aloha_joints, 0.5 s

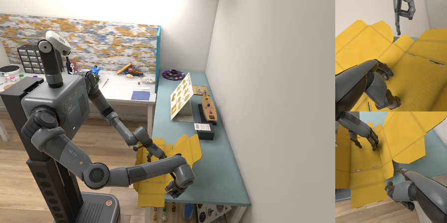R joints 53 33 -43 59 72 -91 -20, 603 -217 947, -53 -25 -81, 48 70 -53, 2, tips 39 71 103, 34 145 94, 6 33 72, -12 28 70. L joints 12 21 -46 102 0 -65 42, 522 41 879, 0 -1 -100, -97 23 0, 58, tips 16 -11 124, 27 -85 125, 6 -84 124, -16 -86 121. Torso joints 773. Base. Camera 576 -792 1838, -1 83 -56, 100 5 7
[0.216, 0.370, -0.804, 1.778, 0.001, -1.130, 0.734, 0.60, 0.016, -0.011, 0.124, 0.027, -0.085, 0.125, 0.006, -0.084, 0.124, -0.016, -0.086, 0.121, 0.921, 0.573, -0.742, 1.025, 1.257, -1.581, -0.353, 0.02, 0.039, 0.071, 0.103, 0.034, 0.145, 0.094, 0.006, 0.033, 0.072, -0.012, 0.028, 0.070, 0.773, 0.000, 0.000, 0.000]

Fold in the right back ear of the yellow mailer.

[0.206, 0.370, -0.810, 1.762, -0.008, -1.112, 0.740, 0.63, 0.017, -0.009, 0.124, 0.027, -0.085, 0.125, 0.006, -0.086, 0.125, -0.016, -0.085, 0.121, 0.721, 0.681, -0.717, 1.353, 1.224, -1.527, -0.280, 0.03, 0.039, 0.071, 0.102, 0.034, 0.142, 0.097, 0.006, 0.039, 0.066, -0.012, 0.033, 0.063, 0.773, 0.000, 0.000, 0.000]
